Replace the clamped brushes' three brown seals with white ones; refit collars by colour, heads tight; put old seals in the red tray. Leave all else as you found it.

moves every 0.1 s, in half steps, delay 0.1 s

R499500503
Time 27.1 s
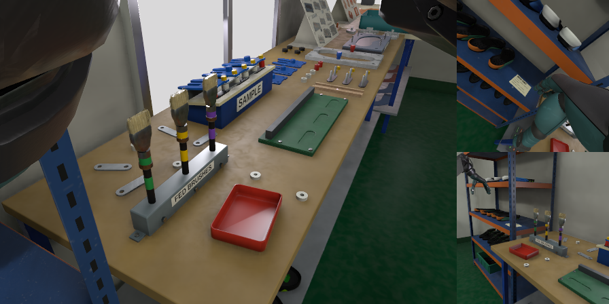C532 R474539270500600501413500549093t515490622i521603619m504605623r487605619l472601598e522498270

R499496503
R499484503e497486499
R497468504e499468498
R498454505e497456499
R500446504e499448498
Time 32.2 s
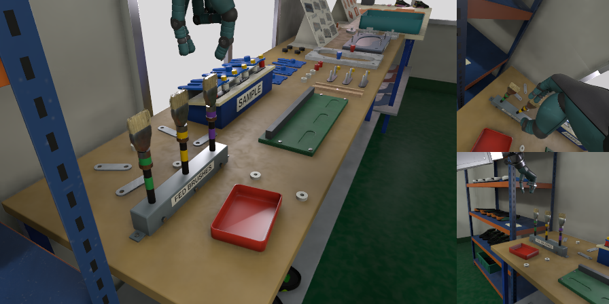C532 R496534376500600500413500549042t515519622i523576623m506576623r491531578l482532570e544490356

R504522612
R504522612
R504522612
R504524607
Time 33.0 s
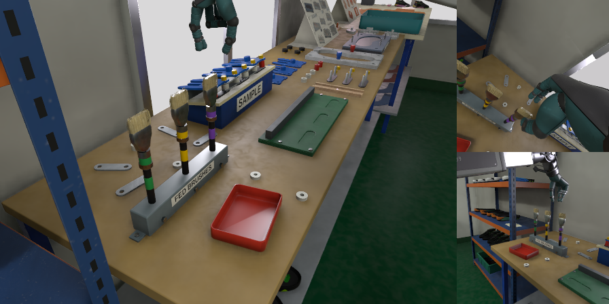C532 R497544420500600500413500549042t515519622i523576623m506576623r491531578l482532570e543499395

R501530527
R500526509
hold
R501504502
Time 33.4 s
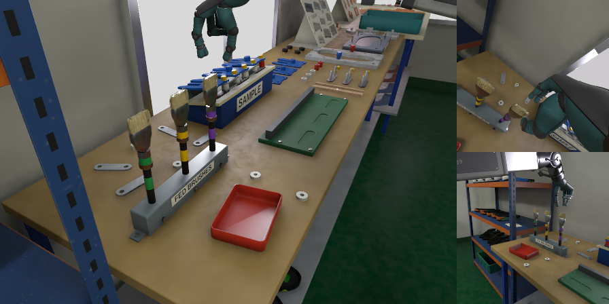C532 R498549423500600500413500550042t515519622i523576623m506576623r491531578l482532570e544503398

hold
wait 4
R496520505t500504500i500496500m500497500
R490538508t500505500i500495500m500495500
R489548508t500502500i500499500m500499500
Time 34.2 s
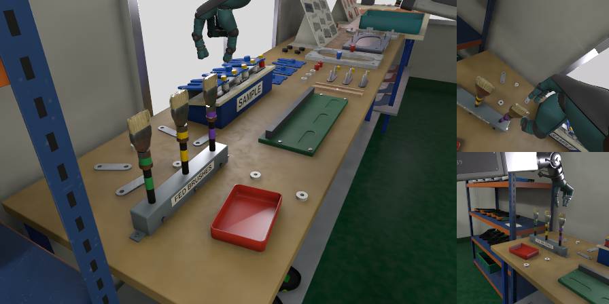C532 R497552424500600500413500550039t515521622i523574623m506575623r491531578l482532570e543506399

R490546508t501511497i500495499m500495498r500500498l500500499
R492546507t500501500i500499500m500499500r500500499l500501500
R494546506t500505499i500496500m500497500
R496540505t501512497i499492499m500493499r500499496l501500497
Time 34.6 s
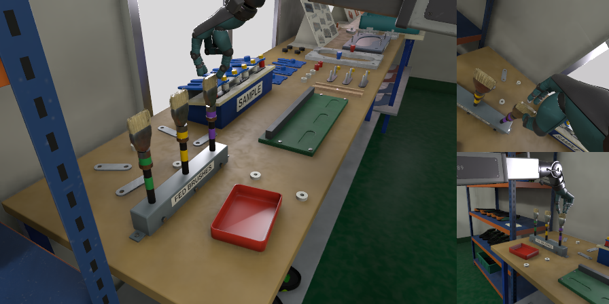C532 R495561425500600500413500550029t516527621i523570623m506571622r491531578l482532570e541514400

R499534503t499497501i500501500m500500501r500500501l501500501
R501524502r500500501
R500516500t499491502m500504501l500500502
R500510500
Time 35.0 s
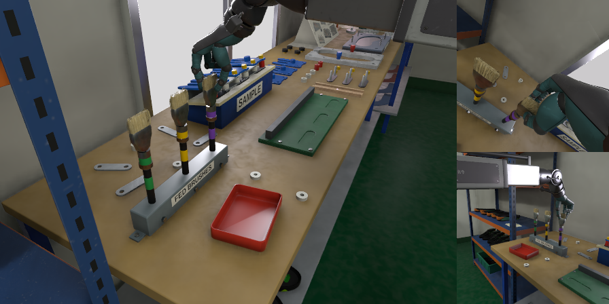C532 R495568425500600500413500550029t515526622i523570623m506570623r492531578l482532570e541519400

R498504501500498500500
R499500503
hold
Rt500502500i500499500m500498500
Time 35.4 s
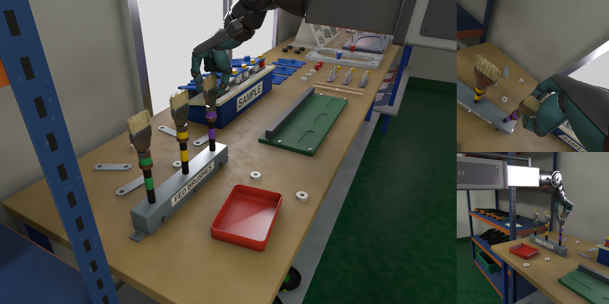C532 R495569425500600500413500549032t515524622i523571623m506571623r492531578l482532570e541519400

Rt500505500i500496500m500495500
Rt500505500m500495500
Rt500505500i500496500m500495500
Rt500504500i500496500m500495500
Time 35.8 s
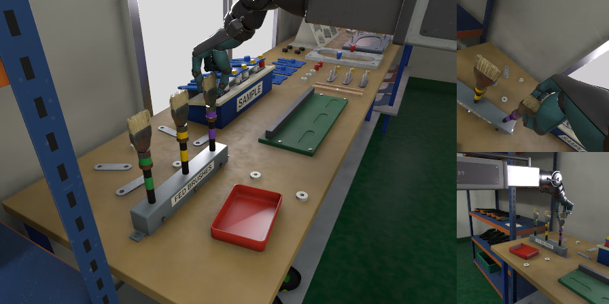C532 R495569425500600500413500549024t515528622i523568623m506567623r492531578l482532570e541519400

Rt500504500i500496500m500495500
Rt500504500i500495500m500495500
Rt500504500i500495499m500500499
Rt500504500i500498499m500500499
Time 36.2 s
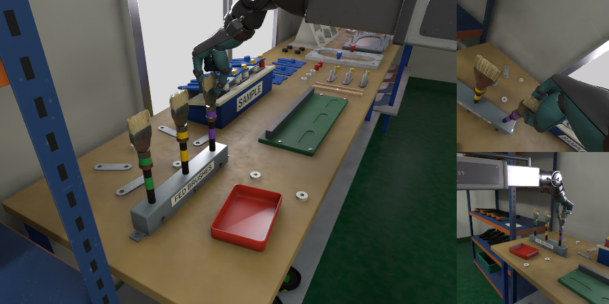C532 R495568425500600500413500549015t515533622i524563623m506562624r492531578l482532570e541519400

Rt500503499i500498500m500496499
Rt501512495i499494499m500490497r500499497l501500498
Rt502520491i498488497m499486495r500499496l502499496
R500500500498496501500t503521490i498487497m499486494r500499496
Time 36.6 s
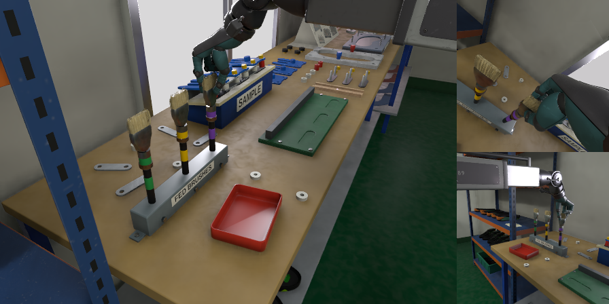C532 R495569425500600500413500549013t515535622i524563623m506562623r492531578l482532570e541519400

R500500500498474501500t503522490m499486494r500499496l502500496
R500500500500448500500r500499496l502500496
R500500500500434500500i498487496r500499496l501499496
R500500500500432500500t502522490r500499496l501499496
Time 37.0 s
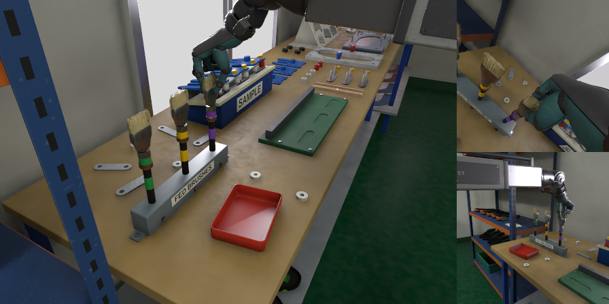C532 R495569425500600500405500533011t516535621i523562623m506561623r492530573l483531564e542519404

R500500500500432500500r500499496l500499496
R500500500500436500500r500499496
R502500499498458501500r500499496l500500498
hold
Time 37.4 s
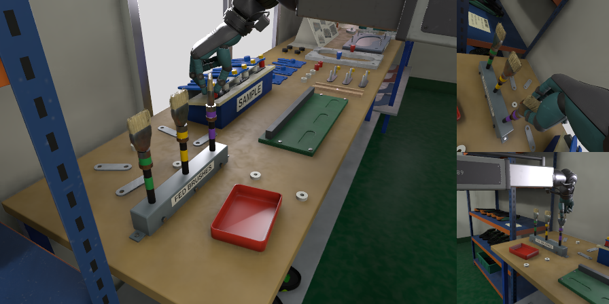C532 R495569425500600501401500485011t515535621i523561623m505561623r492528569l484530559e541519416

R502500499499496498500r500500497l500501499
hold
hold
R500500500500502500500r500501497
